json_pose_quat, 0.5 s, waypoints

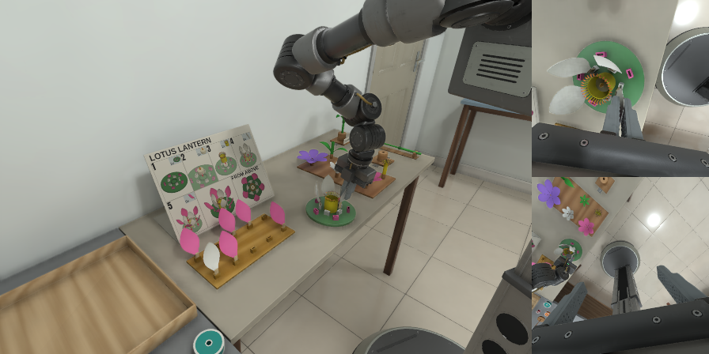R 341 -157 613, 0 0 -100, -20 -98 0, 110. L 369 195 98, 18 7 -98, -92 -35 -19, 5. Base. Camera -318 726 623, 82 -31 -49, -35 -94 0
{"right": {"position": [0.341, -0.157, 0.613], "rotation": [0.000, -0.995, 0.100, 0.001], "gripper": 0.110}, "left": {"position": [0.369, 0.195, 0.098], "rotation": [0.079, -0.819, 0.566, -0.054], "gripper": 0.005}, "base": [0.000, 0.000, 0.000]}

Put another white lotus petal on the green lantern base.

{"left": {"position": [0.367, 0.195, 0.086], "gripper": 0.000}}
